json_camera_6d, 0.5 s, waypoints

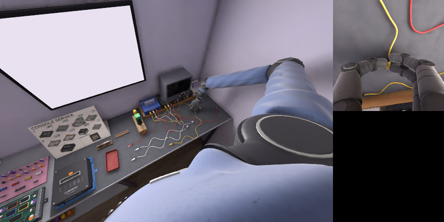R 297 -10 1163, 0 54 84, -99 10 -6, 2, tips 0 -14 159, 15 10 160, -15 13 160. Base. Head -29 52. Camera 926, 0 -62 -79
{"arm": {"position": [0.297, -0.010, 1.163], "rotation": [0.114, 0.839, -0.532, -0.993, 0.095, -0.063], "gripper": 0.002, "thumb": [0.000, -0.014, 0.159], "index": [0.015, 0.010, 0.160], "middle": [-0.015, 0.013, 0.160]}, "base": [0.000, 0.000, 0.000], "head": [-0.499, 0.901]}

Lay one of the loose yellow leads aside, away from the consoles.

{"arm": {"position": [0.360, -0.006, 1.133], "rotation": [-0.429, 0.769, -0.475, -0.902, -0.335, 0.272], "gripper": 0.000, "thumb": [0.000, 0.003, 0.147], "index": [0.015, -0.003, 0.152], "middle": [-0.015, -0.003, 0.152]}, "base": [0.000, 0.000, 0.000], "head": [-0.501, 0.900]}
